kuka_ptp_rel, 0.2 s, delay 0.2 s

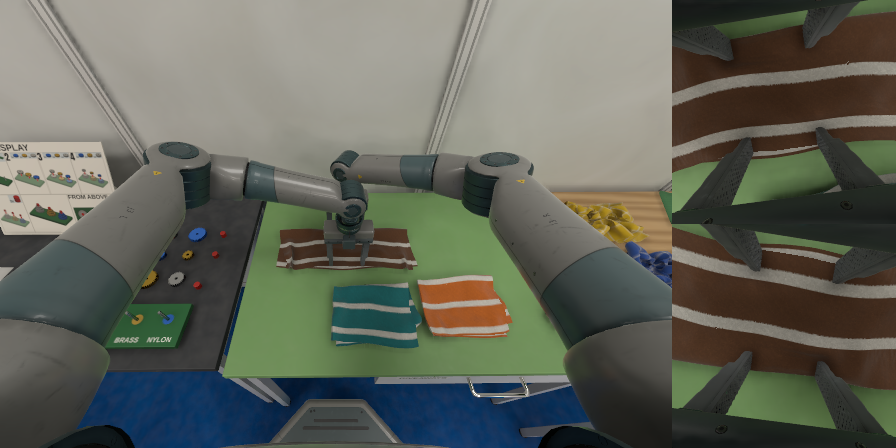R joints 80 11 -102 69 -96 74 59, 686 -30 817, 1 -1 -100, -1 100 -1, 86. L joints 83 10 -108 92 81 -71 86, 562 -33 816, 1 0 -100, 1 -100 0, 86. Torso joints 742. Base. Head 0 48. Camera 136 0 1465, 67 0 -75, 0 -100 0

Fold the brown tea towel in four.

R: PTP_REL {A1 -0.09, A2 -0.03, A3 -0.01, A4 -0.15, A5 -0.04, A6 -0.06, A7 -0.10}
R: GRIP(82.5)
L: PTP_REL {A1 -0.09, A2 -0.05, A3 -0.03, A4 -0.09, A5 -0.06, A6 0.05, A7 -0.01}
